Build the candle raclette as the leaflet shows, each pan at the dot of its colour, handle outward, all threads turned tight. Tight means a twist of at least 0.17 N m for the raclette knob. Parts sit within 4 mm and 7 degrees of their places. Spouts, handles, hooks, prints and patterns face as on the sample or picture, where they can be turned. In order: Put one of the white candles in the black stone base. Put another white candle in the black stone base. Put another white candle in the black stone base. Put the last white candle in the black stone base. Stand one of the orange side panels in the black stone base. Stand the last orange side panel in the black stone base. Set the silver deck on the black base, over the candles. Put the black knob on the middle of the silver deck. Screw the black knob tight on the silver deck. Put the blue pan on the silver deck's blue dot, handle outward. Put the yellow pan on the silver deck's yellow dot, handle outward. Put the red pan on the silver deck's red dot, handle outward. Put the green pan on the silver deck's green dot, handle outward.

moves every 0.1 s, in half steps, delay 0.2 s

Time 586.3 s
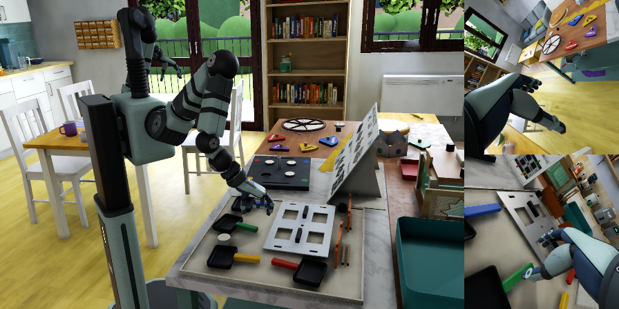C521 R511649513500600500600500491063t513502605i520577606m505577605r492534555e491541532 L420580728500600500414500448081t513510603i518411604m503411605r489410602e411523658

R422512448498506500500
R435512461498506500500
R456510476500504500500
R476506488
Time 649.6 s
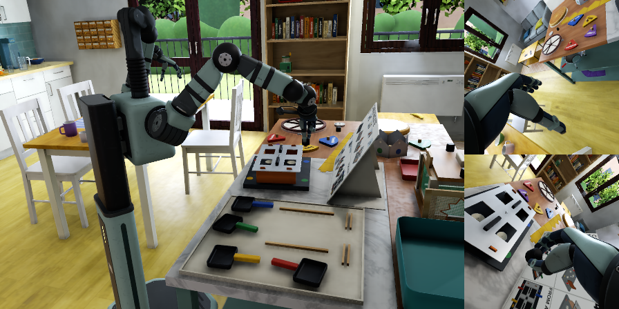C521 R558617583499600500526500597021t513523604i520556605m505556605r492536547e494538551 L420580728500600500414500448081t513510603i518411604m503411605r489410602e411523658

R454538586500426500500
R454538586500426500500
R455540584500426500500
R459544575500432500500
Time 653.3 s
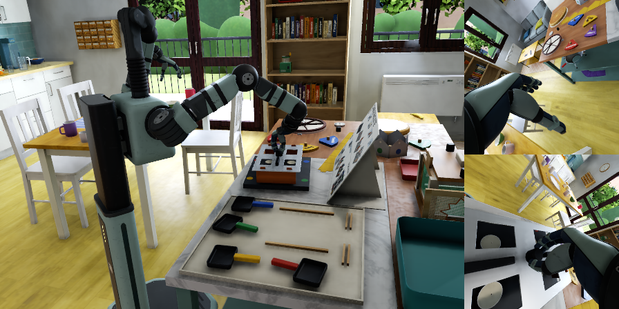C521 R539641620499600500455499590021t512523604i520556605m505556605r492536547e507558575 L420580728500600500414500448081t513510603i518411604m503411605r489410602e411523658

R501502494498606500500
R501502494498606500500
R501502494498606500500
R501502494498606500500
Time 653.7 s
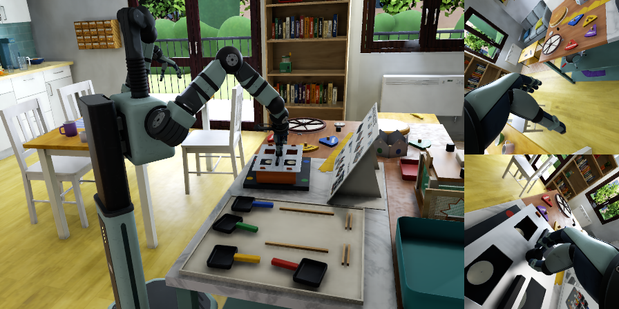C521 R539641619498600500532500595021t513523604i520556605m505557605r492536547e495543578 L419580728500600500414500448081t513510603i518411604m503411605r489410602e411523658

R501502494498606500500
R501504494498606500500e455498547
R502504492498608498500e492506517
R502502492500608498500e505520522
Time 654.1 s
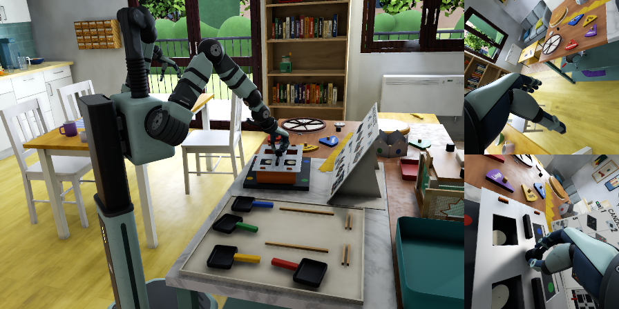C521 R539642619499600500590502544021t514523604i520556605m505556605r492536547e479537591 L419580729500600500414500448081t513510603i518411604m503411605r489410602e411523658

R502502492500604500500e513534534
R501502494498600500500e523542536
R499502494498588500500
R500502492500572500500
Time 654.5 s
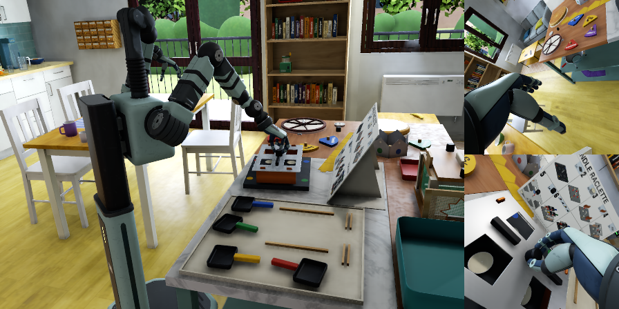C521 R539642619499600500595501469021t514522604i520556605m505555605r492536547e479540595 L420580728500600500414500448081t513510603i518411604m503411605r489410602e411523658

R500502492500550500500
R499502494500532500500
R499502494500516500500
hold
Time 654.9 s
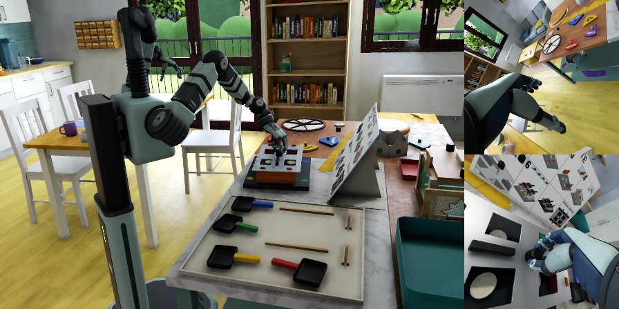C521 R539642619500600500571500430021t514522604i520555605m505555605r492536547e481548602 L420580729500600500414500448081t513510603i518411604m503411605r489410602e411523658

hold
R499500494t499509498i500496499m500497499
Rt500499500i500499500m500499500
R500500492i500501500m500501500
hold
Rt500501500i500502500m500502500
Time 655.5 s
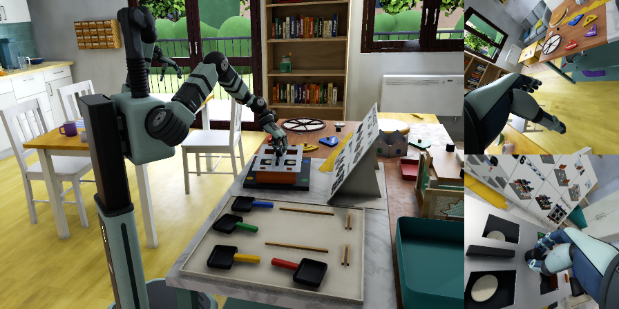C521 R539642619500600500568500427022t514520605i520555605m505555605r492536547e482549603 L420580728500600500414500448081t513510603i518411604m503411605r489410602e411523658

R498498498500498500500t499501500m500502500
R498500498500482500500t499497499i500505500m500505500
R500500498500460500500t498497499i500505500m500506500r500499504e501480478
R501498496500432500500r500498505
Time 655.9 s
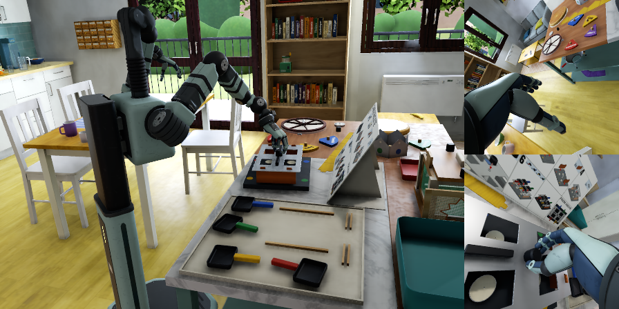C521 R539642619499600500568500427027t515518605i520557605m505557605r492536547e482549602 L420580728500600500414500448081t513510603i518411604m503411605r489410602e411523658

R499498496500412500500i500502500r500499506
R499498496502402498500r500499505
R498498498502400500500
R498498498500398500500t499500501
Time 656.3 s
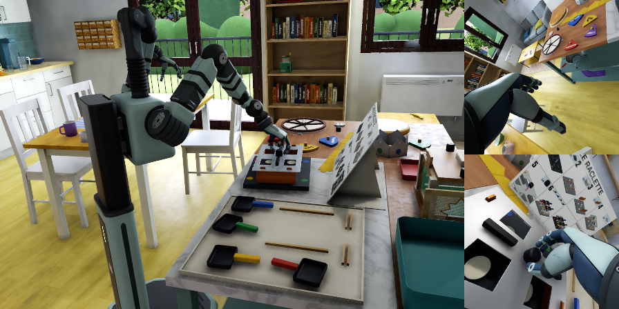C521 R539642619499600499594500466035t513515604i520562605m505562605r492534552e481542595 L420580728500600500414500448081t513510603i518411604m503411605r489410602e411523658

R500500498500398500500r500500501
R500500498502398500500i500501500
R500500498502398500500t500501500
R500498498502396498500
